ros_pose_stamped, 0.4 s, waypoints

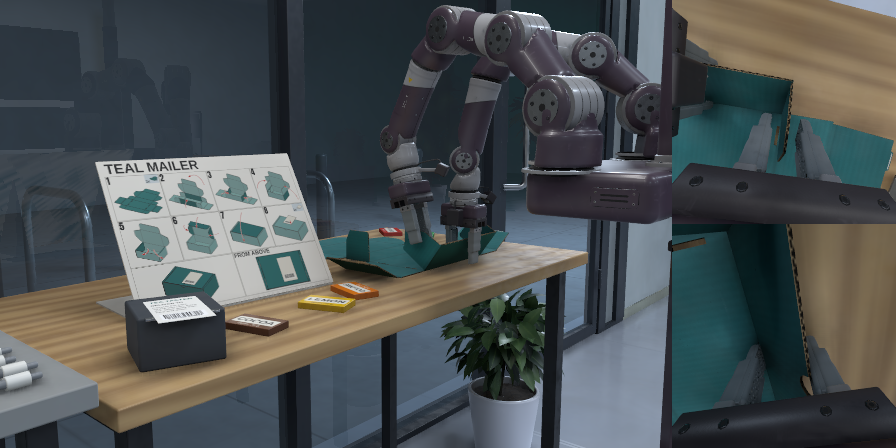R 389 -6 799, 1 0 -100, -100 -3 -1, 47. L 420 112 857, -28 -1 -96, -2 100 0, 30. Base. Camera -467 1280 1102, 69 -71 -14, -71 -70 -1
right_pose: {position: {x: 0.3886, y: -0.0059, z: 0.7993}, orientation: {x: -0.716, y: 0.698, z: -0.005, w: 0.003}}
right_gripper: {position: 0.0465}
left_pose: {position: {x: 0.4202, y: 0.1121, z: 0.8572}, orientation: {x: 0.012, y: -0.990, z: 0.002, w: 0.142}}
left_gripper: {position: 0.0296}
base: {forward: 0.0000, left: 0.0000, turn_left: 0.000}

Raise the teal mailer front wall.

right_pose: {position: {x: 0.4064, y: -0.0061, z: 0.8007}, orientation: {x: -0.716, y: 0.698, z: 0.001, w: -0.003}}
right_gripper: {position: 0.0288}
left_pose: {position: {x: 0.4967, y: 0.1131, z: 0.8953}, orientation: {x: 0.000, y: -1.000, z: 0.000, w: -0.010}}
base: {forward: 0.0002, left: -0.0001, turn_left: 0.000}
